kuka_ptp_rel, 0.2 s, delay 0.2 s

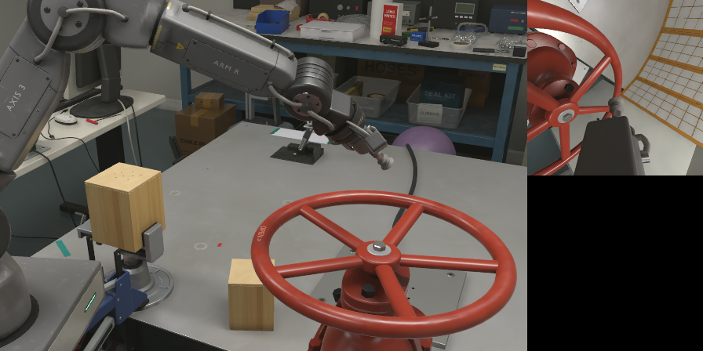R joints -41 30 -30 89 41 23 -141, 675 222 574, 67 26 -70, 50 53 68, 40. Torso joints 533. Base. Camera 561 -674 953, -9 91 -41, 99 10 0

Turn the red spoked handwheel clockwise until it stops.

PTP_REL {A1 7.68, A2 4.22, A3 6.67, A4 -3.40, A5 5.68, A6 -5.18, A7 -3.09}
